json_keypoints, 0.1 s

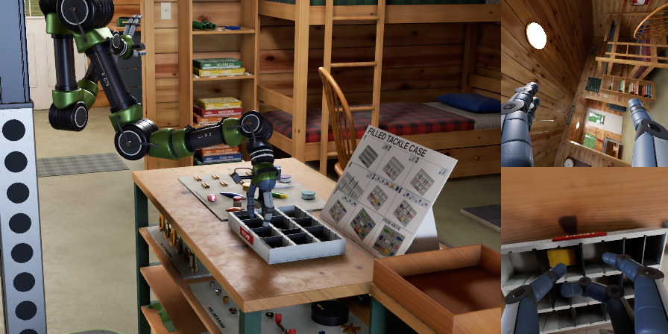R 457 -573 70, -1 9 -100, 1 100 9, 24, tips 0 -35 146, 12 34 147, -12 -22 117. L 410 586 433, 64 71 29, 19 22 -96, 126, tips 0 75 145, 12 -74 147, -12 -74 147. Base. Camera -250 -2331 718, 35 90 -26, 93 -36 1
{"right": {"points": [457.6, -583.4, 189.3, 456.4, -594.7, 67.8, 456.7, -550.4, 71.8], "thumb": [0.0, -35.2, 145.7], "index": [11.5, 34.4, 146.9], "middle": [-11.5, -21.8, 117.2]}, "left": {"points": [333.4, 501.1, 397.8, 424.5, 602.2, 363.1, 396.1, 570.2, 502.8], "thumb": [0.0, 75.2, 145.4], "index": [11.5, -74.0, 146.6], "middle": [-11.5, -74.0, 146.6]}, "base": [0.0, 0.0, 0.000]}

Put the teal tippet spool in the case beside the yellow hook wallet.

{"right": {"points": [469.0, -568.3, 195.5, 465.4, -579.2, 73.9, 474.6, -535.6, 78.0], "thumb": [0.0, -35.1, 145.6], "index": [11.5, 34.8, 147.0], "middle": [-11.5, -22.8, 112.2]}, "left": {"points": [333.5, 500.9, 398.0, 424.6, 602.0, 363.1, 396.3, 570.2, 502.8], "index": [11.5, -74.1, 146.5], "middle": [-11.5, -74.1, 146.5]}, "base": [0.1, 0.1, 0.000]}
